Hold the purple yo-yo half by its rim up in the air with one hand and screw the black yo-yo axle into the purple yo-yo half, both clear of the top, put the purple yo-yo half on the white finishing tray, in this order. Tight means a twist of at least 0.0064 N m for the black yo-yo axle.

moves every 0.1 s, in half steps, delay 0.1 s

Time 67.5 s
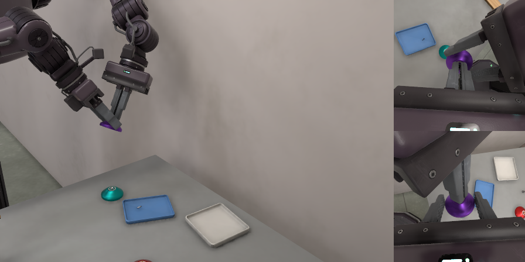C524 R459583438560579513551474418054e369543374 L458579439474586457404481521013e430490532

L498496501502494503500
L498496501512460521500
L497498502522422538500
L498498504529406546500
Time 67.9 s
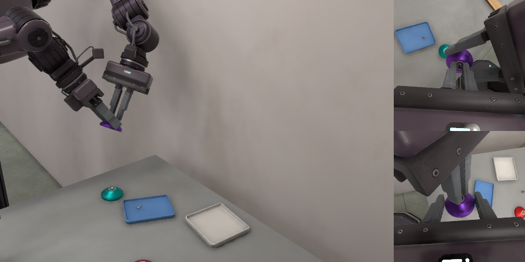C524 R458583438560579513551474418054e369543374 L458579439473586457405470499010e431492532

L498498504530404548500
L498498504530404548500
L497498502530404548500
L497498502530404548500
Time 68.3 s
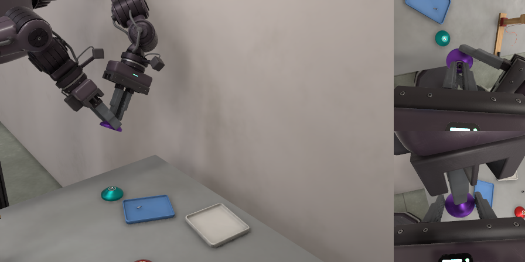C524 R458583438560579513551474418054e369543374 L458579439473586457447449432010e433499533

L497498502530406548500
L497498502529406546500
L497500502529404546500
L498500504530404548500
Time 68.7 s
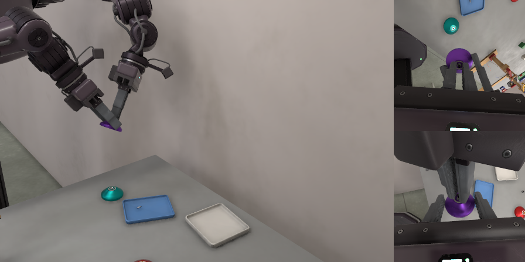C524 R458583438560579513551474418054e369543374 L458579439473586456526463411010e435506533

L495498503528406549500
L495498503530406548500
L498498504530404548500
L497498502530404548500e494512490
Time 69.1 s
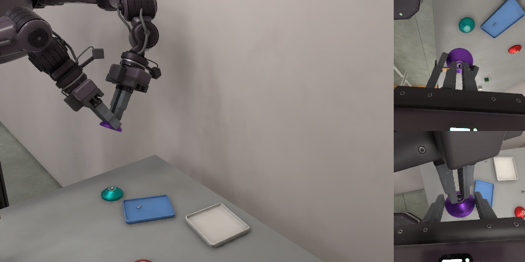C524 R458583439560579513551474418054e369543374 L458579439473586456587502450010e435513532

L497500502530404548500e498498492
L497498502530406548500e499496491
Re500502500 L498498504530406548500e499502494
L498498504530404548500e498502492
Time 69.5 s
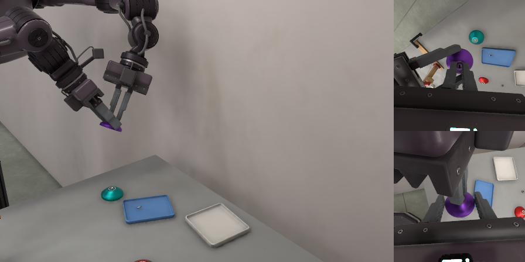C524 R458583439560579513551474418054e369543374 L458579439473586456589540524010e435513532

L497498502530404548500e499500491
L497500502530404548500e500500493
Re501496502 L498496504526410545497
L498496504516444528500
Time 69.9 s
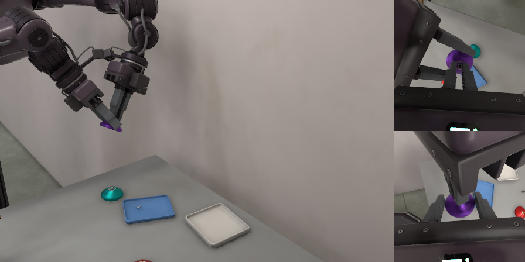C524 R458583439560579513551474418054e370543374 L458579439474586456531550581010e435514532

hold
L495500503501498502497
L497498502
hold
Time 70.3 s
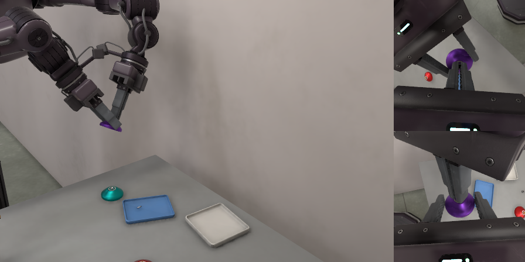C524 R458583438560579513551474418054e369542374 L458579439474586456513548587002e435514532

hold
hold
L498498504485540478504
L497498502473582458500
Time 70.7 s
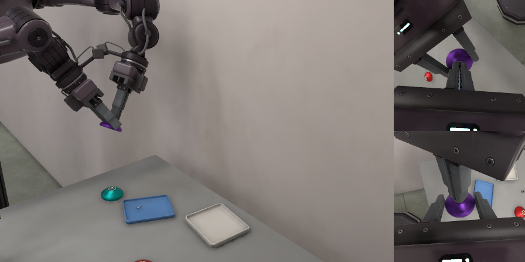C524 R458583438560579513551474418054e369542374 L458579439474586456518549585003e435513533

L497498502470594452500
L497498502470594452500
L497498502470596452500
L497498502472596451500
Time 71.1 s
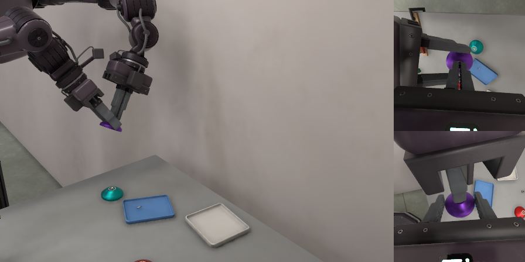C524 R458583438560579513551474418054e369542374 L458579439473585456582544536003e435508533

L497498502471594450500e495464499
L497498502469596451500
L498498504470596452500
L498498504470596452500
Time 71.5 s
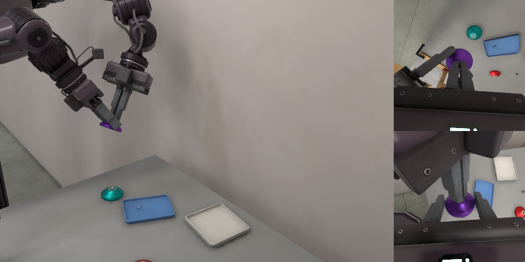C524 R458583438560579513551474418054e369543374 L458579439473586456592509461003e434500534

L498498504470594452500
L497500502470594452500
L497500502470596452500
L499498503470596452500
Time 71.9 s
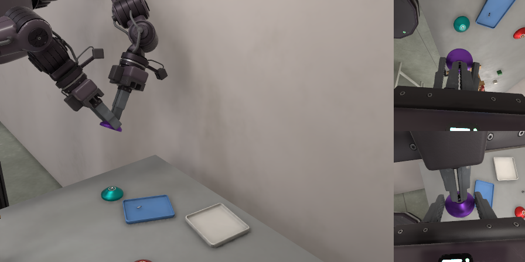C524 R458583439560579513551474418054e369543374 L458579439473586456539468413003e432494533

L499498503470594452500
L498498504469594451500
L498498504469596451500e496494489
L498498504472596451500e500506493
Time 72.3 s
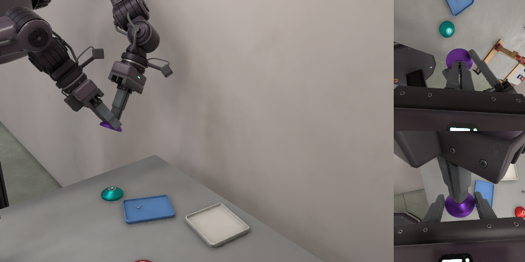C524 R458583439560579513551474418054e369543374 L458579439473586456459449424003e430490532

L499500503472594451500e501508495
L499500503470596452500e500504496
L498500504470596452500e499502494
L498500504472588456510e500506493
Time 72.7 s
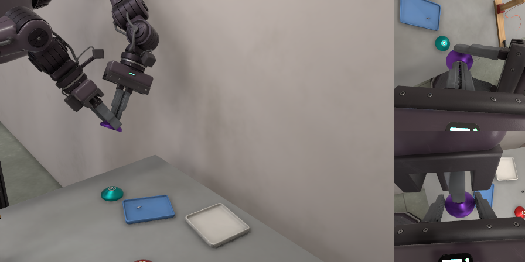C524 R459583439560579513551474418054e369543374 L458579439473586457408465486003e430490532

L498498504484556472507
L499498503494520490500
hold
hold
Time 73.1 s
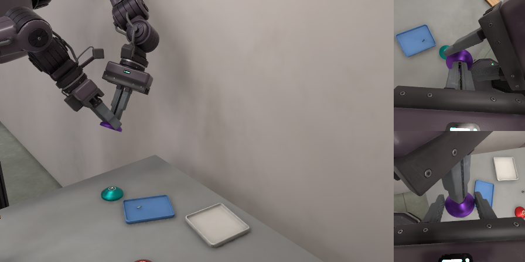C524 R459583438560579513551474418054e369542374 L458579439474586457404482522010e430490531

hold
L497498502502492503500
L497498502512458521500
L497498502524424537500
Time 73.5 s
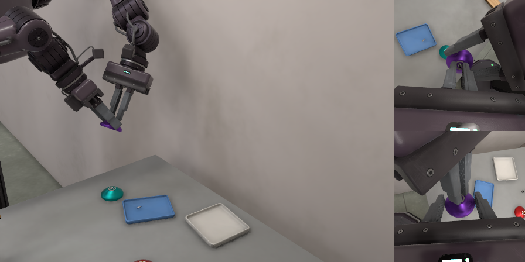C524 R458583438560579513551474418054e369542374 L458579439474586457404474507010e431491532

L498498504529408546500
L498498504530404548500
L498498504530404548500
L497498502530406548500
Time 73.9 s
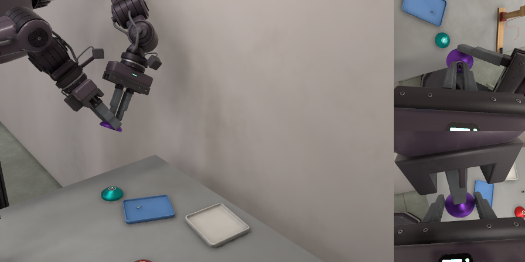C524 R458583438560579513551474418054e369542374 L458579439473586457439450438010e433497533

L497498502530406548500
L497498502529406546500
L497498502529404546500
L495498503530404548500
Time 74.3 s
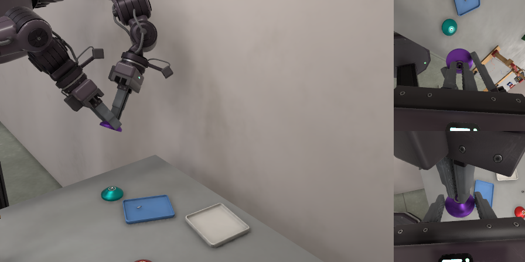C524 R458583438560579513551474418054e369542374 L458579439473586456515459410010e434504533

L497498502530406548500
L497498502530406548500
L497498502530406548500
L497498502530406548500
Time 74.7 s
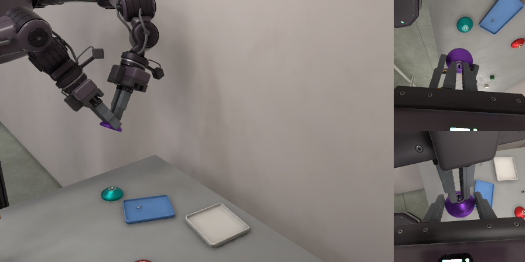C524 R458583438560579513551474418054e369542374 L458579439473586456581496442010e435511532

L495500503529404546500e500520496
L496500505529404546500e498504501
Re500502500 L498498504530404548500e499496494
L497498502530406548500e497500488
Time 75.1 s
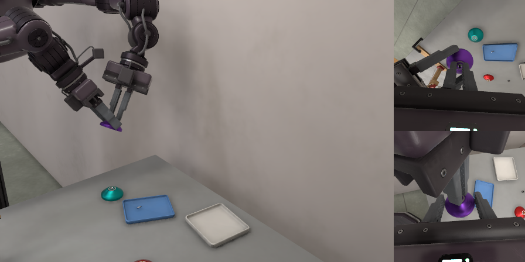C524 R459583439560579513551474418054e369542374 L458579439474586456593535513010e435513532

L497498502530406548500e498504489
L499496503528404549500e500500496
L498498504528404549500e498498497
L496498505528412544497
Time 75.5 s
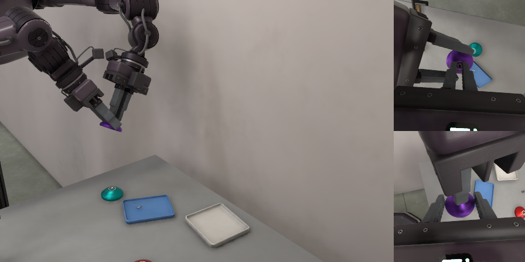C524 R459583438560579513551474418054e369542374 L458579439474586456541552575010e435513532

L495500503518444527500
hold
hold
L498498504500500500500
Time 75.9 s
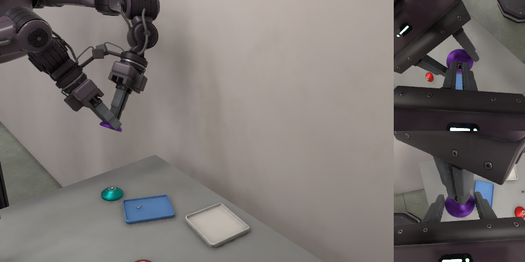C524 R459583438560579513551474418054e369542374 L458579439474586456515549586004e435515532

L498498504500500500497
hold
hold
hold
